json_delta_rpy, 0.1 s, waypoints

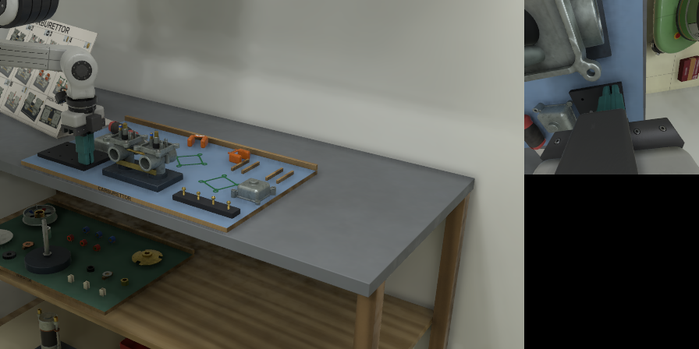R 591 132 37, 0 0 -100, -100 1 0, 4. Base. Camera -581 -1080 705, 78 48 -39, 53 -85 2

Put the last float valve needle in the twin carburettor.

{"arm": {"position": {"x": 0.0, "y": 0.0, "z": 40.0}, "rotation": {"roll": 0.2, "pitch": -0.3, "yaw": -0.8}, "grip": 0.00}, "base": {"forward": 0.0, "left": 0.7, "turn_left": 0.0}}
